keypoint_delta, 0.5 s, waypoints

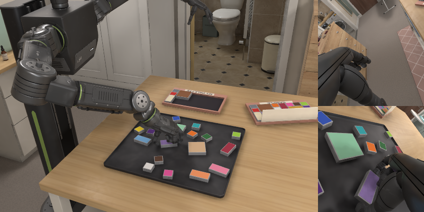R 2 636 837, 0 100 0, 100 0 9, 40, tips 13 3 98, 12 76 98, 5 36 62, -8 34 55, -18 33 50. L 170 405 1447, 0 100 0, -100 0 3, 81, tips 13 10 103, 18 -89 104, 3 -90 105, -11 -90 102, -24 -88 86. Base. Camera 1496, -2 50 86, 100 5 0

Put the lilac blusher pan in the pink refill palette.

R500501500507500500493500499t500504498i501495496m500501500r500500500l501500500 L500500500 B500500500
